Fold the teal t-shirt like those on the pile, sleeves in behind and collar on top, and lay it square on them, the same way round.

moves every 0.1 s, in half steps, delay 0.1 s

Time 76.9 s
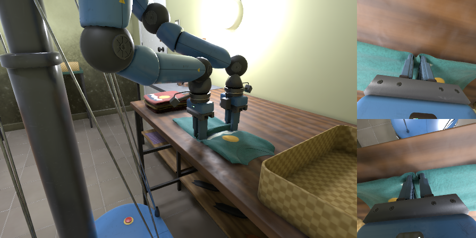C520 R516580416502600501453500588020e465502355 L547580432500600500548500412020e480482448

R501506498501500503493 L498506499500500500493
hold
L497508501
hold
R498506499500500500493 L497506501500500500494
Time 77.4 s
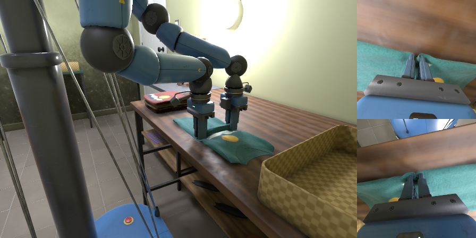C520 R516580415502600501453500588014e465502356 L547580432500600500548500412014e480482448

R498506499499500502493
R499506497499500502500
hold
L500506500500502500495
L500506500500500500495
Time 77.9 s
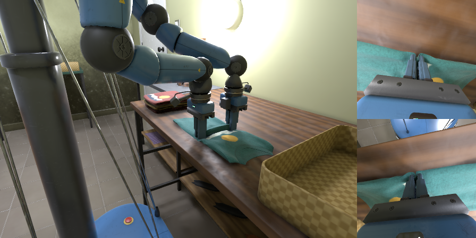C520 R516580415502600501452500588008e465502355 L547580432500600500547500412008e479483448

hold
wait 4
L499504502
hold
R498508499 L500506500
hold
